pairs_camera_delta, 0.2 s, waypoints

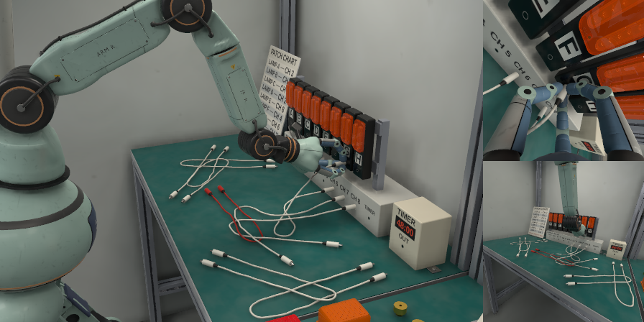R 252 6 1351, 86 20 48, 51 -16 -85, 6, tips 0 -10 145, 9 8 142, -11 3 144. Base. Camera 681, -2 -92 -40

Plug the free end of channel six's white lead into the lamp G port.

position x=+8 y=-3 z=+3 rotation rx=-0.7 ry=-0.4 rz=+0.9 grip=+8 thumb thumb_x=+0 thumb_y=+21 thumb_z=-13 index index_x=-22 index_y=-17 index_z=-19 middle middle_x=+28 middle_y=-12 middle_z=-19 | base forward=+0 left=+0 turn_left=+0.0
